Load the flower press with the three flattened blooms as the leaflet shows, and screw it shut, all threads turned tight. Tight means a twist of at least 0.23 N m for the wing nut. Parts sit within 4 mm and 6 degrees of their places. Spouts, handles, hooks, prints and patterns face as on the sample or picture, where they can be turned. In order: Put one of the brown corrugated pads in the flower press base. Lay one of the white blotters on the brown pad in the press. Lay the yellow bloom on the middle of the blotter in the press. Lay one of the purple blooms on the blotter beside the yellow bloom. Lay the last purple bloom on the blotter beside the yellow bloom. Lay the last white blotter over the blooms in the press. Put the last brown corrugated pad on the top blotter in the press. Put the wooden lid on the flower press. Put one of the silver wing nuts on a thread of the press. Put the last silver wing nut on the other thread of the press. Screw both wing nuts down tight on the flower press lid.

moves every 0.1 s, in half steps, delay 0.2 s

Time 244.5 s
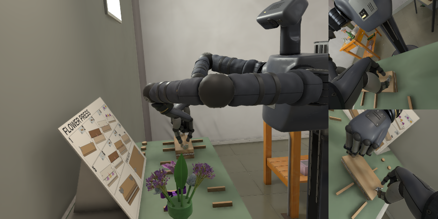C513 R510582533499600501412500452006t516533624i516563625m506543574r490540566l479539559e555517621 L511582495500600500412500452007t516469625i516438625m507456570r490460563l478461557e533527423

R500500500498434501500t500508498i501492498m500500498r500500498l500500499 L500500500501434502500m499500502e531488446
R500500500500432500500t499493502i499506502m500500501r500500501l501500501e489548502 L500500500501432502500r500500501
R500500500500432500500e484570498 L502500499502432499500
R501502502500428500500e477568487 L500500500502430499500e532464464
R500500500500420500500 L500500500500424500500
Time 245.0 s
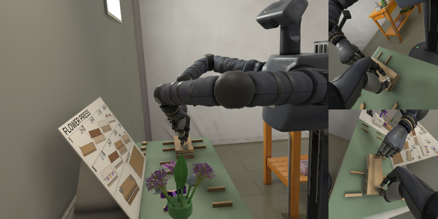C513 R510582533499600500462500408000t515538623i516556624m506543573r490540565l479539559e557521624 L511582495500600500463500407007t515469625i516437626m506456574r490460565l478461559e541524408

R500500500500422500500 L500496500500424500500
R502502499500434500500 L503500501500434500500e521430503
R500500500500446500500 L500498500501444502500e516420520
R498500501501450502500 L501498502500450500500
R500500500501450502500 L501500502501450497500e506460520
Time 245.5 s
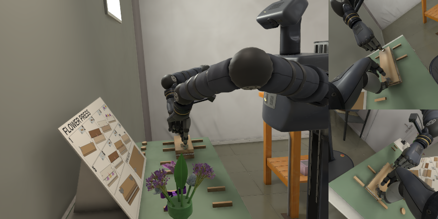C513 R510582533500600500528500404007t515531624i515562626m506544574r491540566l479539560e549533617 L511583494500600500528500404007t515469625i516437626m506456574r490460565l478461559e548509403

R500500500500448500500 L500500500499448498500e498502501
R499500498502448499500 L499500498500446500500e490532492
R499500498503446501500 L497500499501444502500e483544492
R500500500501432502500e470484445 L498500501500430500500
R500500500500414500500 L500498500500414500500
